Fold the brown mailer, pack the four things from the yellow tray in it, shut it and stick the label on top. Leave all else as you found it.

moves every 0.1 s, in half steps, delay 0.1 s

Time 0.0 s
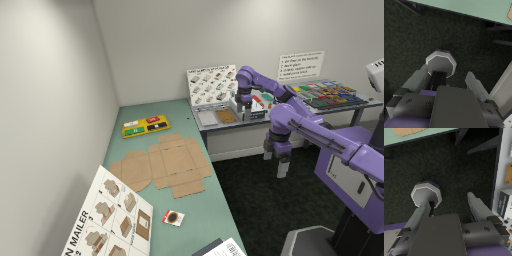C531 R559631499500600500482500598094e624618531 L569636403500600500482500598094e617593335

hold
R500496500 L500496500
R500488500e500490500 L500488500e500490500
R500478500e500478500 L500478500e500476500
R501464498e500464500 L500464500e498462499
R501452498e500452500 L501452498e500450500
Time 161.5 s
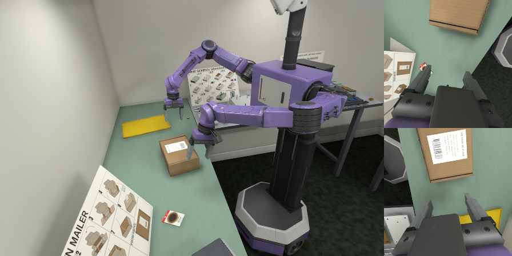C531 R463642520492599489407489465080e520559586 L496644433471595489589531534080e584580397

hold
hold
hold
hold
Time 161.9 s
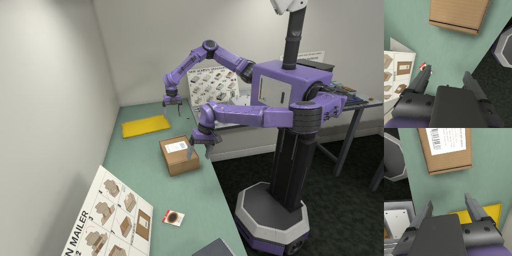C531 R461640527493599489407489465080e521560589 L496644433471595489589531534080e584580397

hold
hold
hold
hold
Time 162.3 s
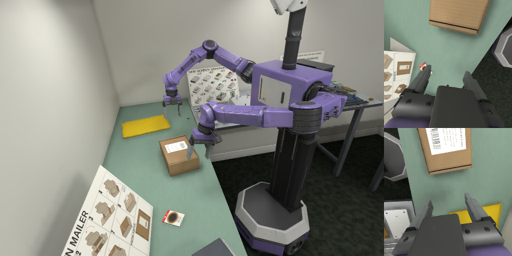C531 R461640527493599490407489465080e521560589 L496644433471595489589531534080e584580397

hold
R500500500
hold
hold
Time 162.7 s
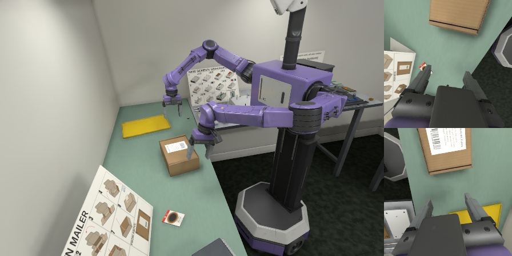C531 R461640527493599490407489465080e521560589 L496644433471595489589531534080e584580397

done
